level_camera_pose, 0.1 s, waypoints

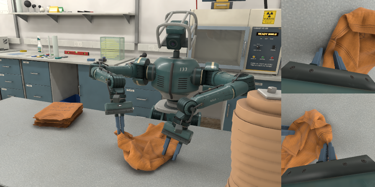R -75 412 796, 11 92 -37, -96 0 -28, 4. L 126 482 739, -28 95 -13, -84 -18 51, 35. Base. Camera 1302, 1 29 96, 100 -2 0
R481603449511592463404500472004 L532620435472595487416482551035 B500500500

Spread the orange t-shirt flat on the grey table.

R482603449510592463403500474000 L532621435471595487416481551023
